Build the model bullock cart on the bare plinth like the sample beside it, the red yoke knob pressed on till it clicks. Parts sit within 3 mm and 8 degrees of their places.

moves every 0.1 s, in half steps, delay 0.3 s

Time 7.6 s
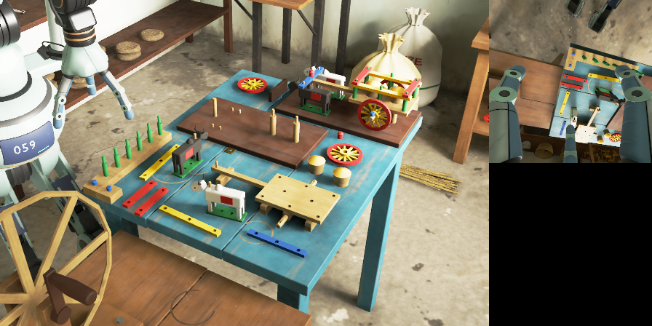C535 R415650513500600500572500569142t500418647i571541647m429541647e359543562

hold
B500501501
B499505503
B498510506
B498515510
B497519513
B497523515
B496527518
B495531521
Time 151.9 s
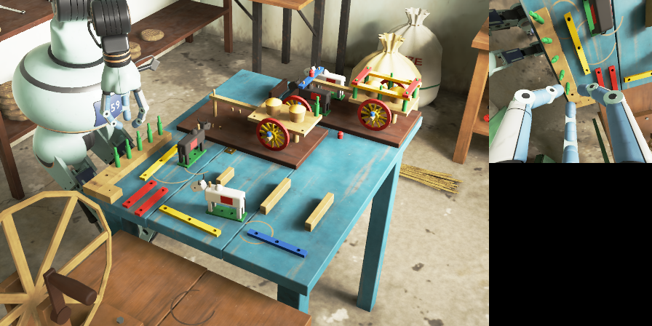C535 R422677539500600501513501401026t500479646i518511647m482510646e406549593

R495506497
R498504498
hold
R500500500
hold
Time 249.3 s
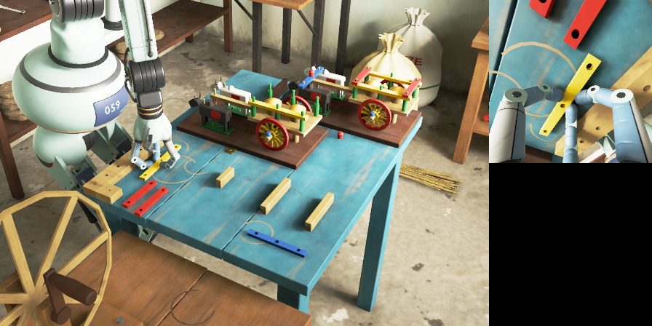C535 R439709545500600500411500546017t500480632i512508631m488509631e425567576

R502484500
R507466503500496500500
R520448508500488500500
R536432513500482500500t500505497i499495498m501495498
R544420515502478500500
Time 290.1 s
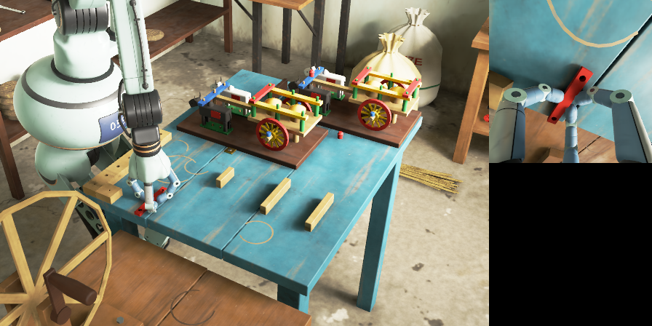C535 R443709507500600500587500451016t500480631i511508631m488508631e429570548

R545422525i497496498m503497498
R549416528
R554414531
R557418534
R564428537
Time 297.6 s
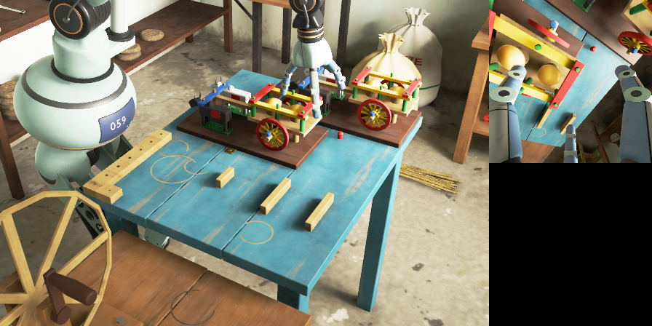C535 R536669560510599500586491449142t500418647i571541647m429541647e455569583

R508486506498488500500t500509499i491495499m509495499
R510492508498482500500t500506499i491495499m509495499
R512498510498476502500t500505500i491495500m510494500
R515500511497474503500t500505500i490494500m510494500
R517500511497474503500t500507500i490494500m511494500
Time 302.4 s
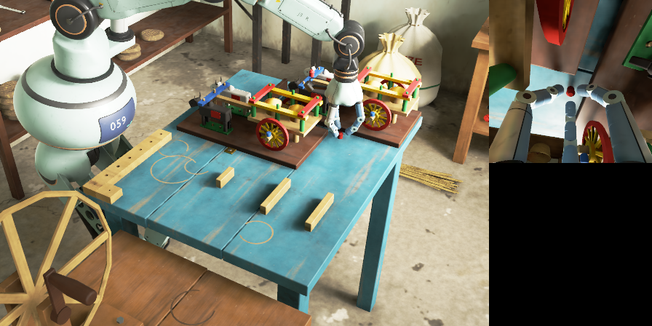C535 R557703575500600500572500570024t500480647i517510646m483510646e478606589

hold
Rt500506500i496498500m504498500
hold
Rt500506500i496497500m504498500
Rt500506500i496497500m504497500
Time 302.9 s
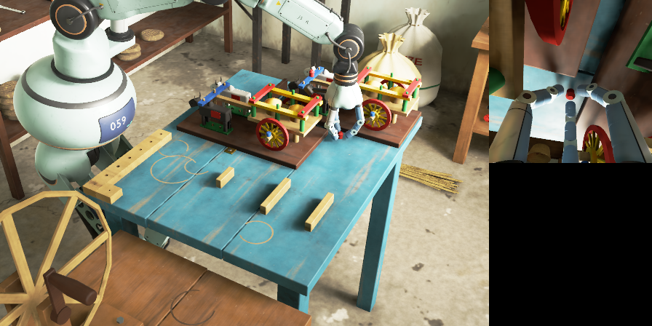C535 R557704575500600499572500570023t500481647i517510647m483510646e478606589

Rt500506500i496497500m504497500
Rt500502499i498499499m501499499
Rt500504497i494497496m505497496
Rt500507495i491495494m509495494
Rt500507496i492495495
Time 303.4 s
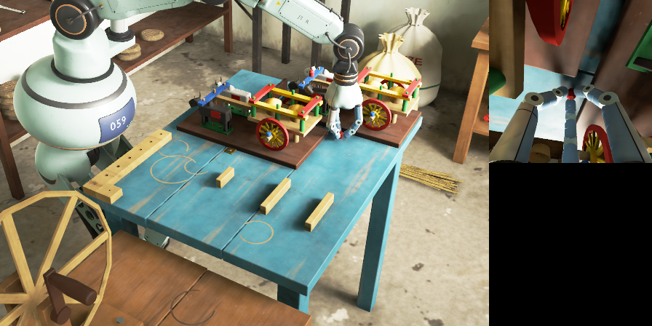C535 R557704575500600499572500570013t500487648i513508647m487508647e478606589

Rt500506497m508495496
hold
hold
R500482500
R500462500
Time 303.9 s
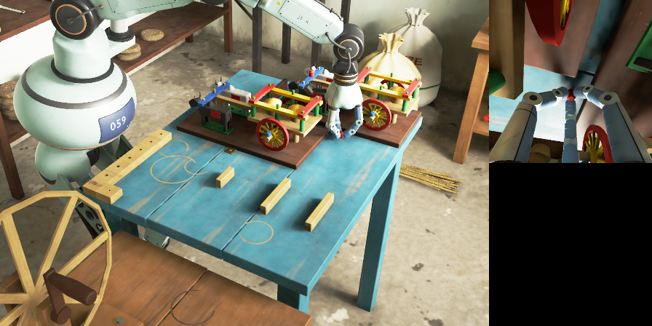C535 R557704575500600500572500570011t500488646i512507646m487507646e478606589

R500438500
R500418500
R500404500
R496400501
R483402506
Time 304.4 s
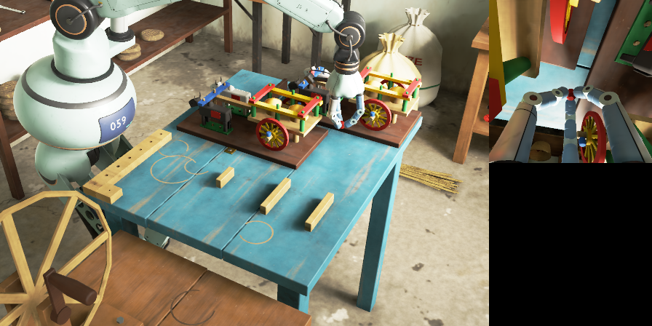C535 R557691575501600499572500570011t500488646i512507646m487507646e476599589

R463410510500502502500
R436434516500506500500
R415462521500508500500
R403482524500508500500
R399494525500510502500
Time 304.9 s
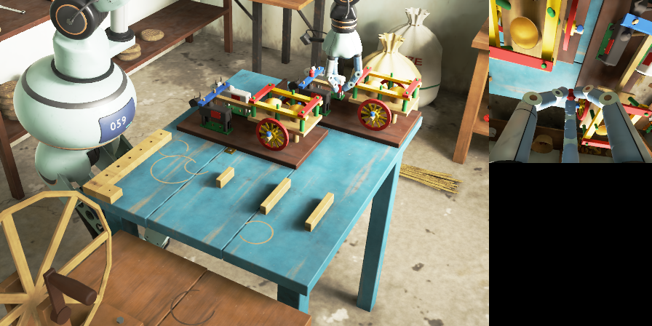C535 R549668577501600499573500568011t500488646i512507646m487507646e466580591

R397500525500510502500
R399500525500508502500
R399500527500508502500
R397500527500508502500
R399500525500508502500
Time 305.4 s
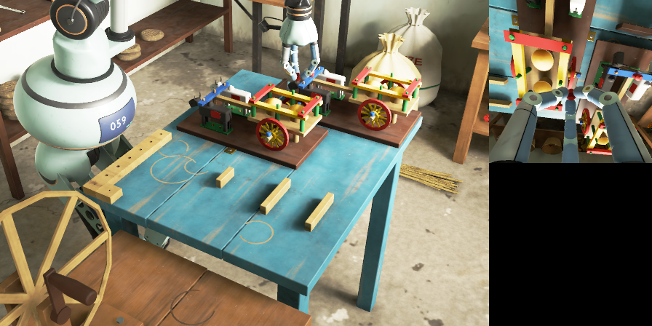C535 R522665584501600499578499562011t500488646i512507646m487507646e447559593

R401500524500510500500
R399500525500510500500
R399502527500508502500m509496496
R401506526500508502500
R407514523500508502500
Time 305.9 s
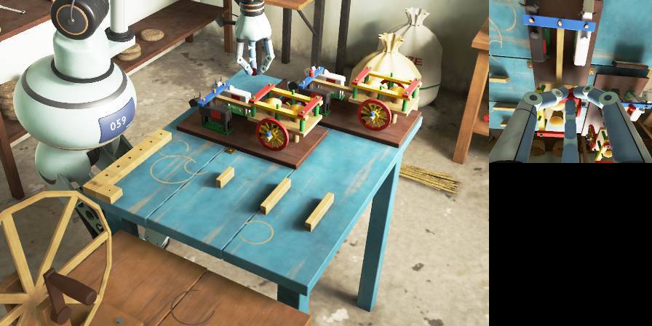C535 R494665591502600499583499555011t500488646i512507646m487507646e427547596

R430532518500506502500
R459548511500504502500
R484542504
R496524501
R500510500
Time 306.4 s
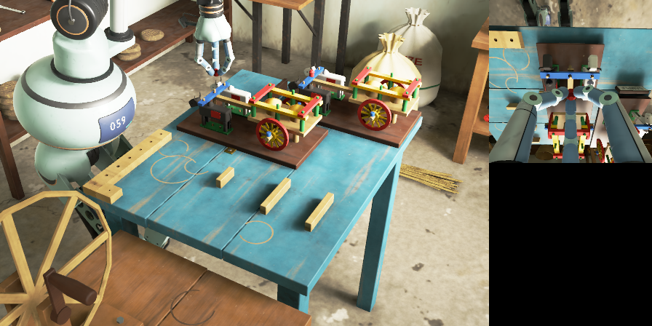C535 R473672596502600498587499550011t500488646i512507646m488508646e417543598

R500504500
hold
hold
hold
R500508500
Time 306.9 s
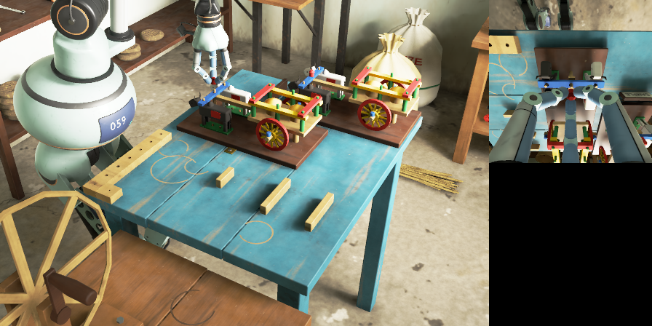C535 R473676597501600499587500550011t500488646i512507646m488508646e419544598

R502514502498500498500
R502518502
R500518502
R500514500
R500512500
R498514498
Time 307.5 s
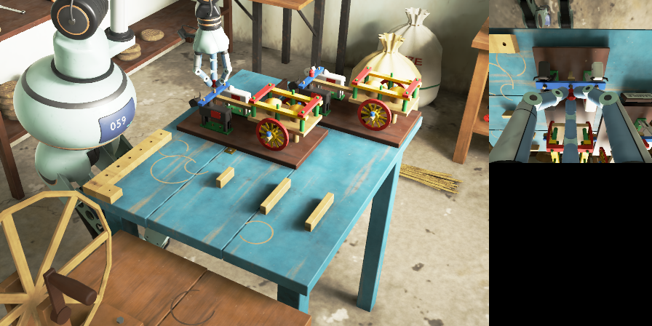C535 R473679597502600498587500550011t500488646i512507646m488508646e423545598

R498512498
hold
R498502500i492496497m508495496
hold
hold
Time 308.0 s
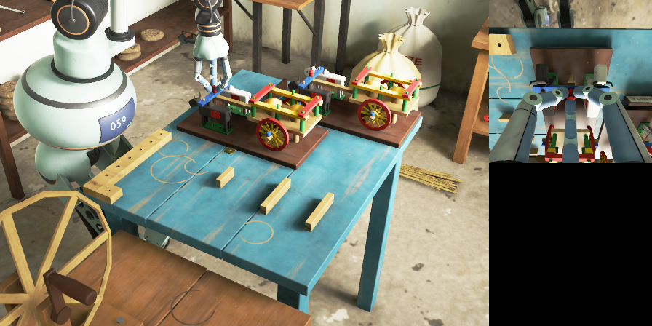C535 R473682597502600498587500550011t500488646i512507646m488508646e425546597

Rt500504498i494497497m506496497
Rt500501499i498499499m502499499
Rt500499500i501500500m499501500
Rt500497500i503501500m498502500
Rt500495500i505502500m496502500
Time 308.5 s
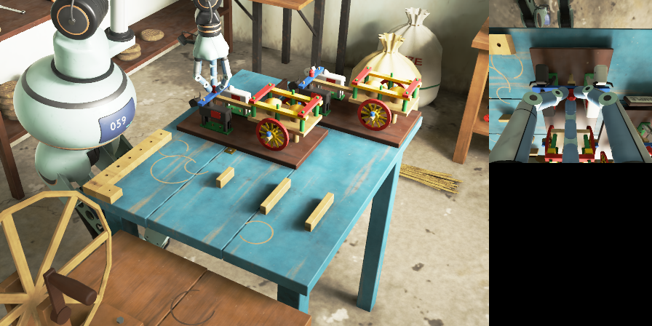C535 R473682597502600498587499550011t500488646i512508646m487508646e425546597

Rt500493500i506503500m495503500
Ri503502500m496502500
Rm499500500
hold
hold
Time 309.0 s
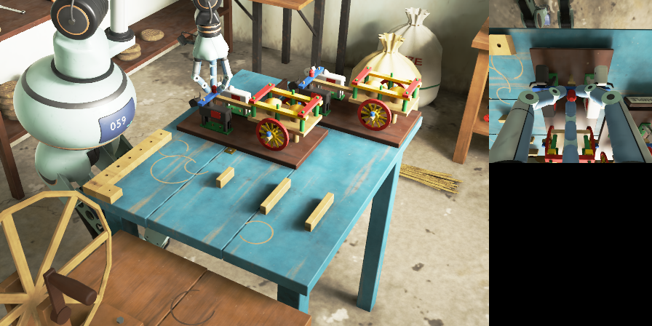C535 R473682597502600498587500550023t500481646i517510646m482511646e425546597

hold
R500498500
hold
R500498500
R500496500
R500488500
R500480500
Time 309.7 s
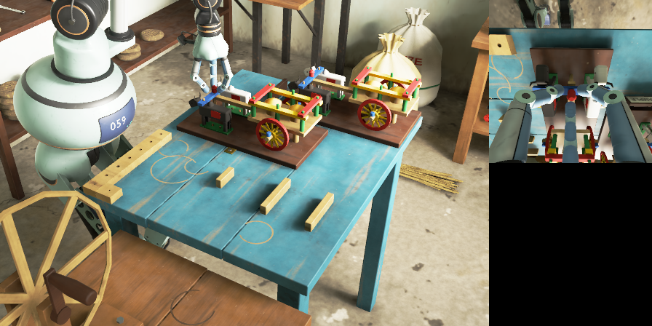C535 R473682597502600498587500550025t500480646i518510646m482510646e425546597

R500478500
R500480500
R502488500
hold
R500500500
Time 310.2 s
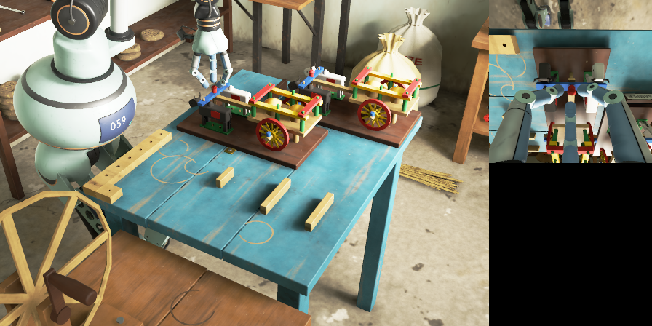C535 R473677597502600498587499550025t500480646i518511646m482510646e420544598

hold
Rt500504500i496498500m504498500
hold
Rt500504500i496498500m504498500
Rt500504500i496497500m504498500
Rt500504500i496497500m504498500
Rt500504500i496497500m504498500
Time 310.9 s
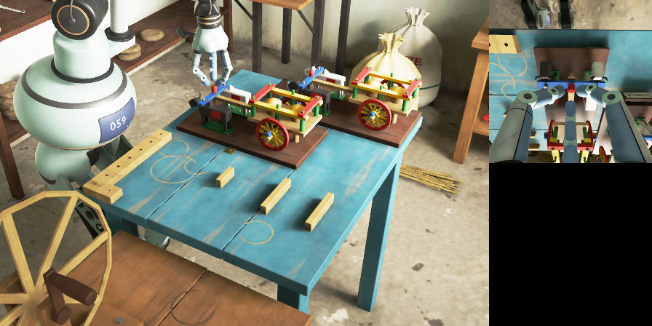C535 R473676597502600498587500550018t500483646i515509646m485509646e420544598

Rt500504500i496497500m504497500
Rt500504500i496498500m504497500
Rt500504500i495498500m504497500
Rt500504500i495498500m504497500
Rt500504501i496498500m504498500
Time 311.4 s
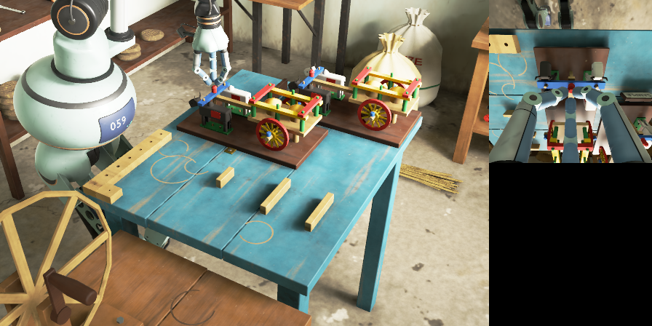C535 R473676597502600498587500550006t500489646i510505647m490506647e420544598

Rt500505500
Rt500504498i493496497m506497497
Rt500505497i492495496m508495496
hold
hold
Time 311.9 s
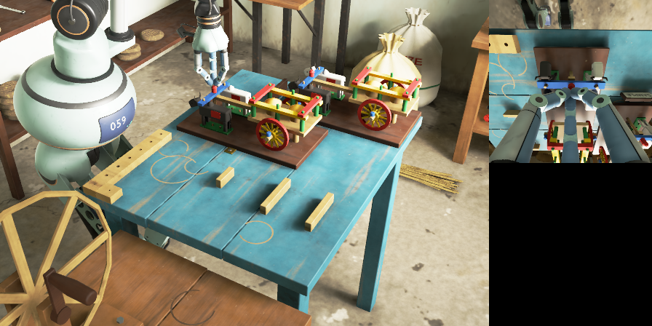C535 R473676597502600498587500550000t500493647i506504648m493504648e420544598

R500508502
R502514502
R502516502
R502516500
R500518500t500507496i490494494m510495494
R498524498i489494494
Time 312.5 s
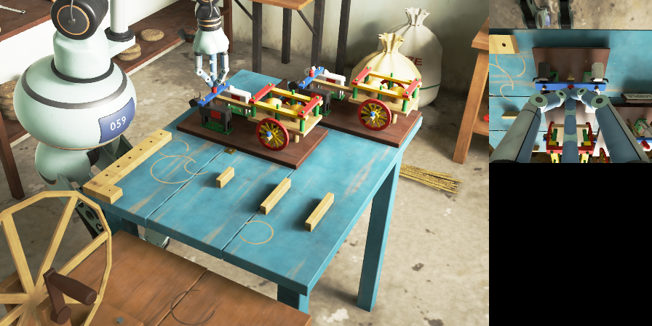C535 R473679597502600498587500550000t500493647i506503648m494503648e422545598

R496530499
R496534499
R496536499498500502500t500508497
hold
hold
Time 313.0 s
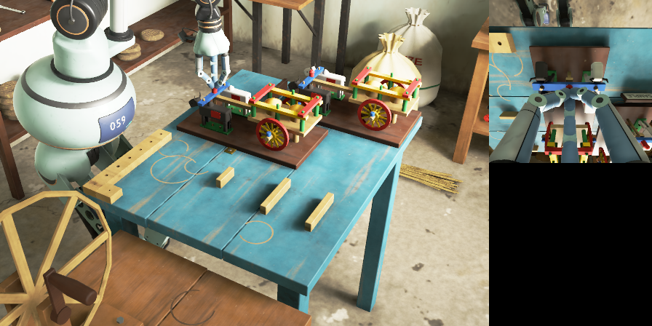C535 R474679597503600498587498550000t500492647i506502647m493502647e423545598

hold
R497518497t500505497i492496496m509497496
R497502497t500496499i502502499m499502499
R498484498t500485500i513508500m489508500
R498466498t500482500i516510500m485510500
R500468500i514508500
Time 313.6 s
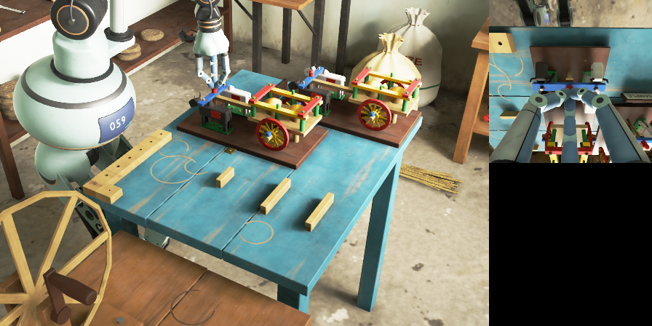C535 R473679597503600497587499550000t500492647i506503647m493503647e422545598

R500482500
R502492500
R502496500
R500498500m499500500
hold
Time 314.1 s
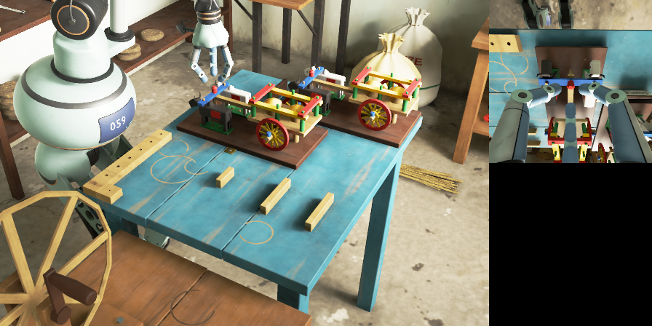C535 R473673597502600497587500550034t500474647i522512646m479513647e417543598

hold
hold
R496486493t500488500i510506500m490506500
R490470482t500483500i515509500m485509500
R481452471
R478436464
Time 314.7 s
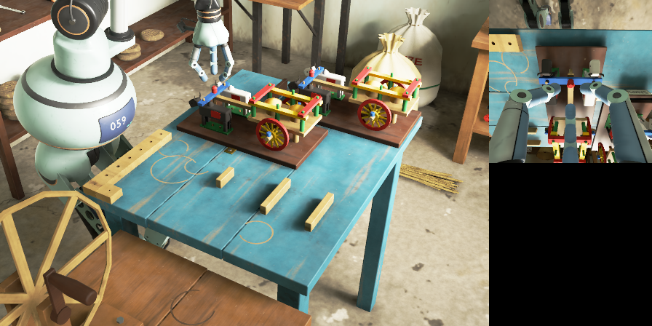C535 R473673597502600497587500550036t500473647i523513646m477513647e416542598

R477428460
R477432460
R482446467
R489464478
R495484489
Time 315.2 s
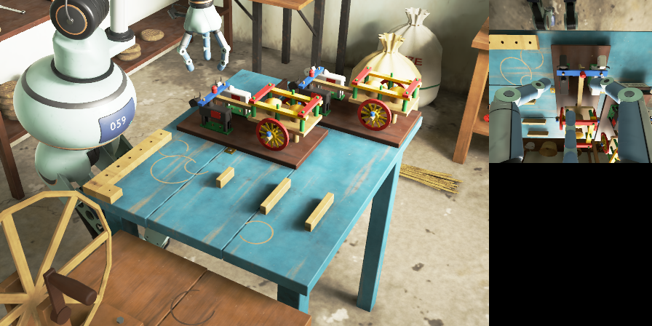C535 R468657588503600497587499550070t500457647i537522647m463522647e398539600

hold
R500500500
hold
hold
hold
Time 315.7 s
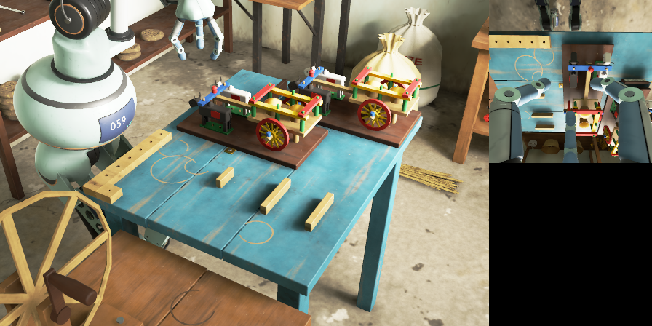C535 R466650584502600497587500550070t500457647i537522647m463522647e394539601

hold
hold
hold
hold
hold
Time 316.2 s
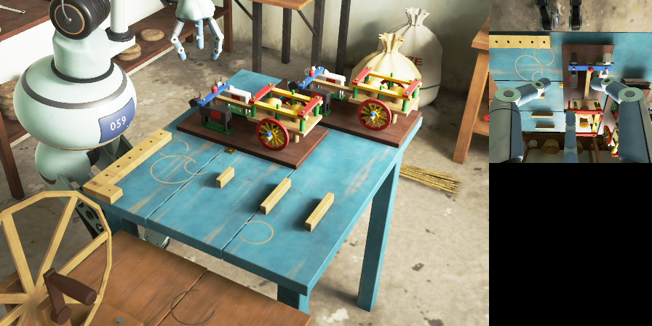C535 R466650584502600497587500550070t500457647i537522647m463522647e394539601

hold
hold
hold
hold
hold
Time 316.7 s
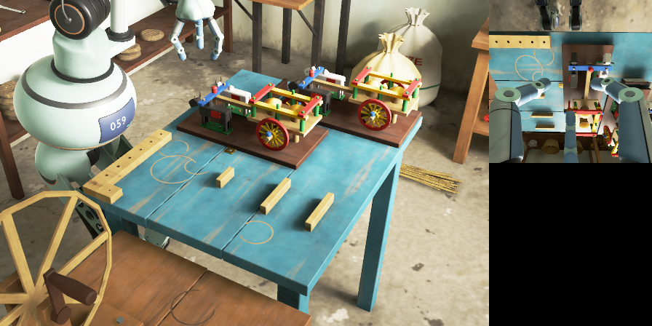C535 R466650584502600497587500550070t500457647i537522647m463522647e394539601

done
